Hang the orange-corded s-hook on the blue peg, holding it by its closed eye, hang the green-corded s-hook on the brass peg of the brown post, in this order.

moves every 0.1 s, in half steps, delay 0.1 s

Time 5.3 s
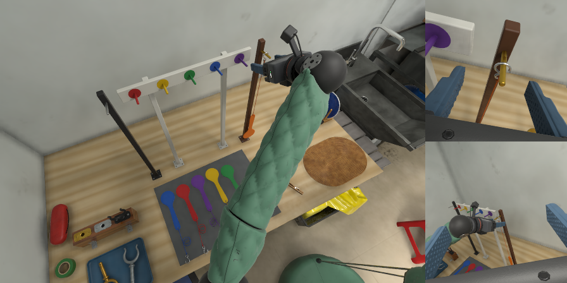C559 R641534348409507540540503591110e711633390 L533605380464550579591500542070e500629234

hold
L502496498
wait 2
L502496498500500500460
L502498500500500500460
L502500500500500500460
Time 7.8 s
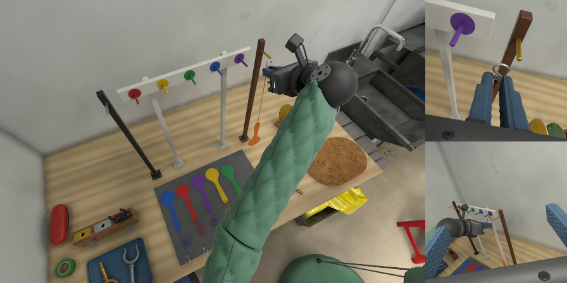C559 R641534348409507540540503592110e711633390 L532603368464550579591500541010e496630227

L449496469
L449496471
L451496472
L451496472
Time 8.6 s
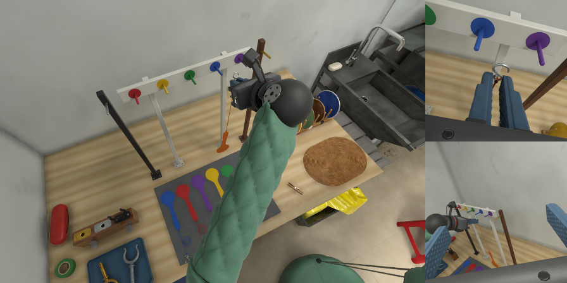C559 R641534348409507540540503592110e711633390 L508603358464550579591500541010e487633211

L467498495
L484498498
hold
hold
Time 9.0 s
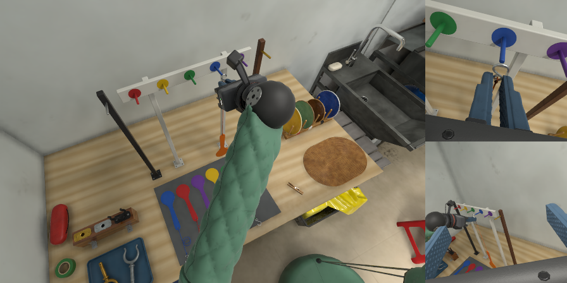C559 R641534348409507540540503592110e711634390 L502603358464551579591500541010e486633208

hold
hold
L498496502
L495498509
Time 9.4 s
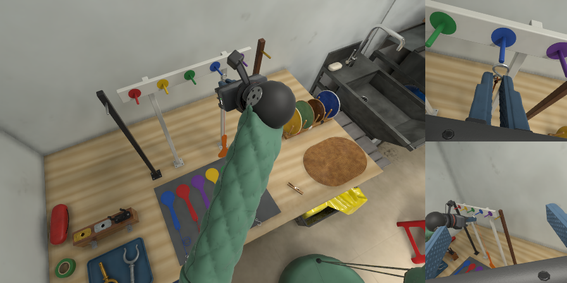C559 R641534348409507540540503592110e711633390 L502603358464550579591500541010e486633208

L495500513
L493500515
L493498515
L493498513
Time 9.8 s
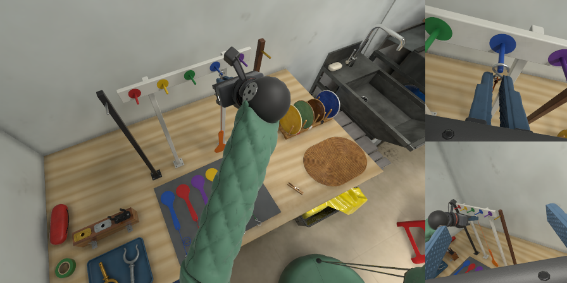C559 R641534348409507540540503592110e711634390 L501604362464551579591500541010e487633210

L493500511
L495500511
hold
L500500500
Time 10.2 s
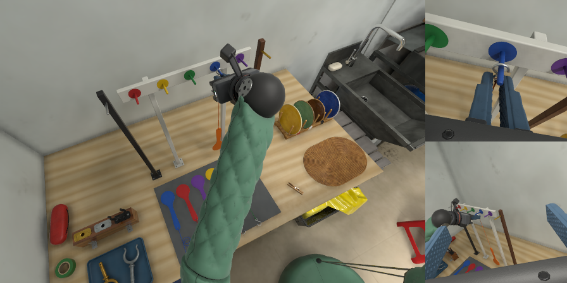C559 R641534348409507540540503592110e711633390 L499605365464551579591500541010e488633212

hold
hold
hold
hold
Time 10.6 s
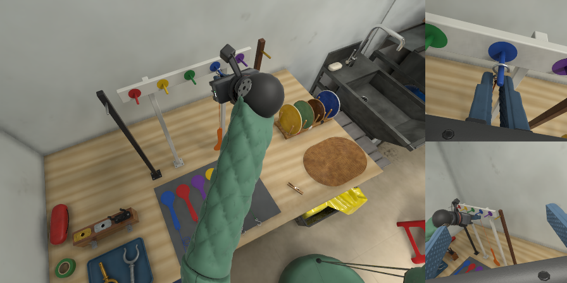C559 R641534348409507540540503592110e711633390 L499605365464550579591500541010e488633213

L502496496
hold
hold
hold
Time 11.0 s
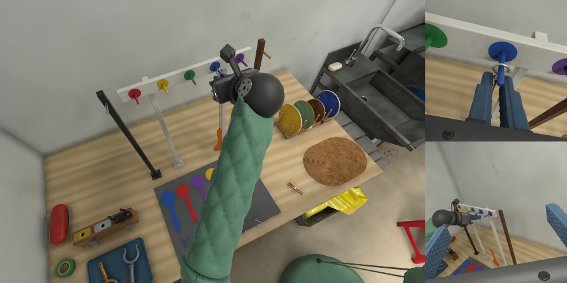C559 R641534348409507540540503592110e711633390 L499605365464550579591500541010e488633213

hold
L502496496500500500526
hold
hold
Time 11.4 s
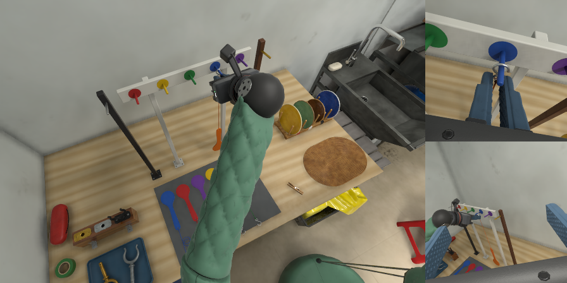C559 R641534348409507540540503592110e711633390 L499605365464551578591500541010e488633213

hold
hold
L505492491
L510486481
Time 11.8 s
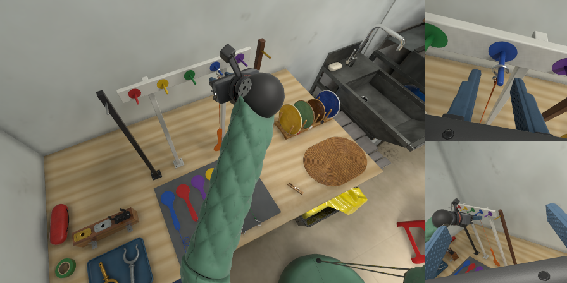C559 R641534348409507540540503592110e711633390 L499605365464551578591500541036e488633213

L515486466497504506500
L522492454491510515500
L527496443486516521500
L528500439480518522500
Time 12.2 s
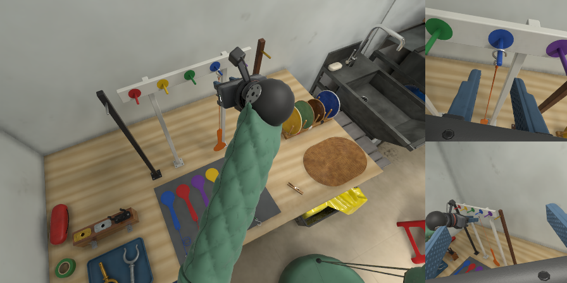C559 R641534348409507540540503592110e711633390 L503603357464551578593509537036e486631208

L530502437476518520500
L530508439472520519500
L529518443471520517500
L527526447471520517500
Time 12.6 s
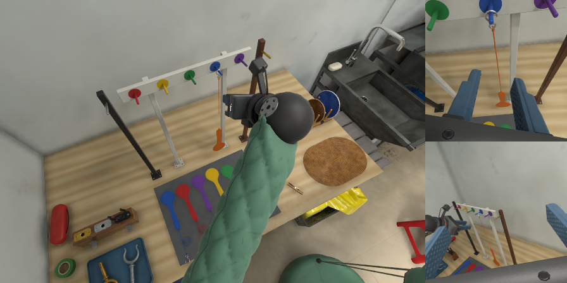C559 R641534348409507540540503592110e711634390 L508605344466559573594529520036e482624199

L525534449471520515500
L524536452471522513500
L522540456471522511500
L522542458471524511500
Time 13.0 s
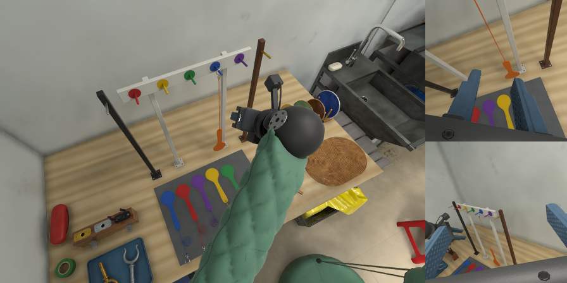C559 R641534348409507540540503592110e711634390 L513613334470570565591542497036e479619192

L522544458471524509500
L522546458471524509500
L522548458473526511500
L522550460475528510500
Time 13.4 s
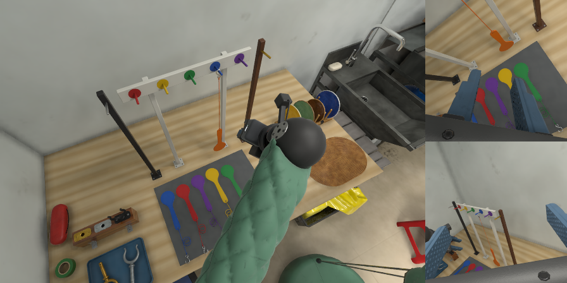C559 R641534348409507540540503592110e711634390 L518624326474580554584546472036e478617188

L522552460477528510500
L520552460481530512500
L520552460483530514500
L520554460485532513500
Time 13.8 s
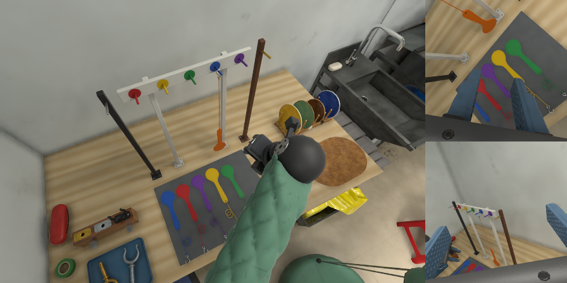C559 R641534348409507540540503592110e711634390 L522636317477586546571547448036e477617184

L521556462487534515500
L519554464491532515500
L521556464492532517500
L521556464492534517500
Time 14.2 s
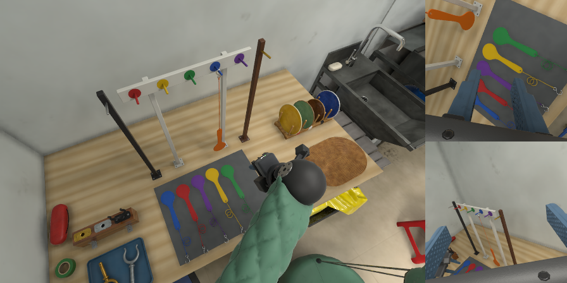C559 R641534348409507540540503592110e710634390 L526648310478587545550549429036e476620178

L521556464491534515500
L519556464491532515500
L519556464490532517500
L521558464490534517500
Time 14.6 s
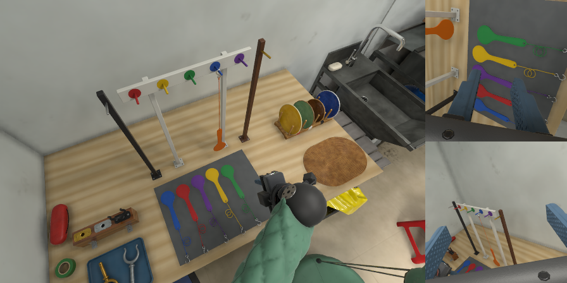C559 R641534348409507540540503592110e710634390 L530661302478587545524549416036e475624172

L519556466492534517500
L517558466492532517500
L519558466491532515500
L519560466491534515500
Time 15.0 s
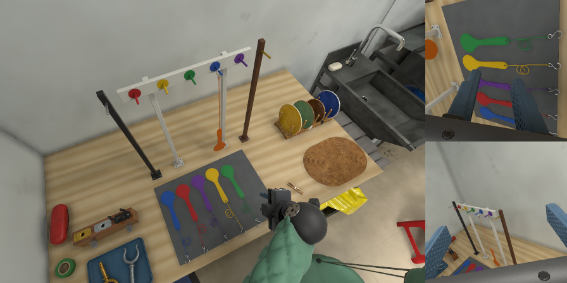C559 R641534348409507540540503592110e710634390 L533674295478587544495545411036e475626167

L517560468492534517500e501508490
L515558470492532517500e502506496
L514560475492532517500e502508500
L512564477490532517500
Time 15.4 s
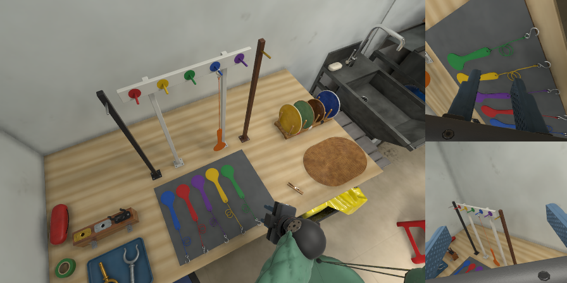C559 R641534348409507540540503592110e710634390 L537688289478587545468537413036e475628163

L510564481490534517500
L509564485491534515500
L505560489493530515500
L505556489493526515500
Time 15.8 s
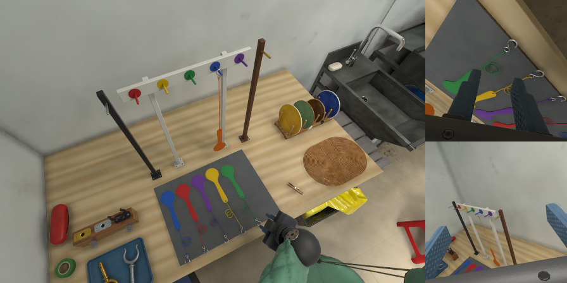C559 R641534348409507540540503592110e710634390 L538703286478587544443525422036e475630163

L505544491493522511500
L503534492495518509500
L501518494498510504500
L502506496
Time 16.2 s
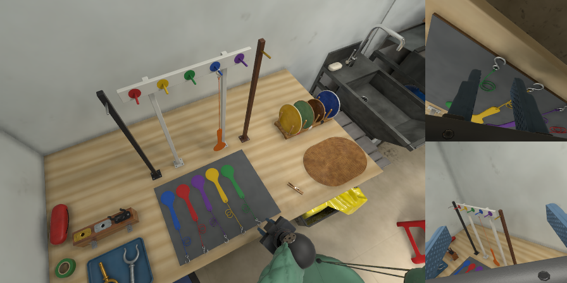C559 R641534348409507540540503592110e710634390 L539712285478587544430517431036e476632165

L502498498500500500500
hold
hold
hold
L493504509499504506530
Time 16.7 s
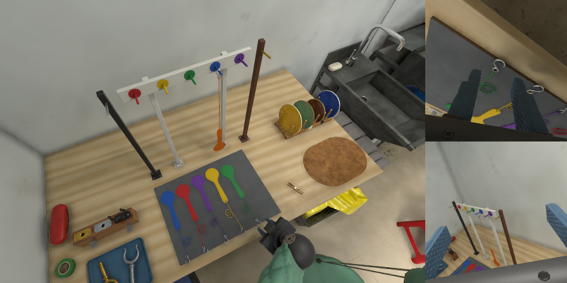C559 R641534348409507540540503592110e710634390 L539713285478587544429517431036e476633165

L486510519497508512500
L482514526495510515500
L483516528495512515500
L484522522496512516500
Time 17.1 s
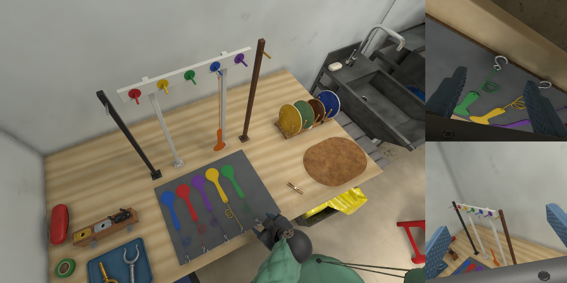C559 R641534348409507540540503592110e710634390 L537715288474586544425511435066e476632170

L489528513496512516500
L493522507497508510500
L498510502499504506500
L500502498
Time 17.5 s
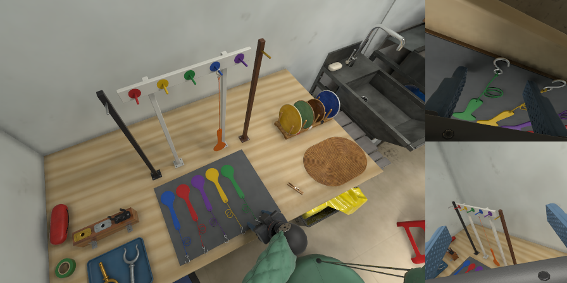C559 R641534348409507540540503592110e710634390 L534720293469585543419501441066e477632176

hold
hold
hold
L500500500502500500460
L500502500502500500460
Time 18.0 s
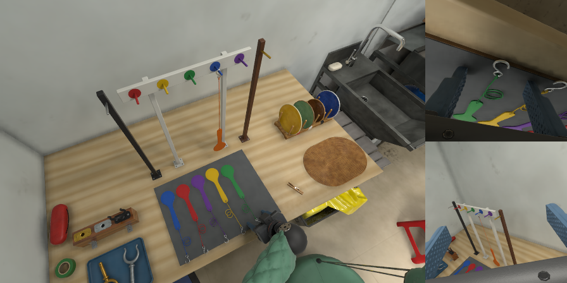C559 R641534348409507540540503592110e711634390 L534721293468584543419500441066e477632177

L500502498500500500460
L500498498500500500460
L500498498500500500470
hold
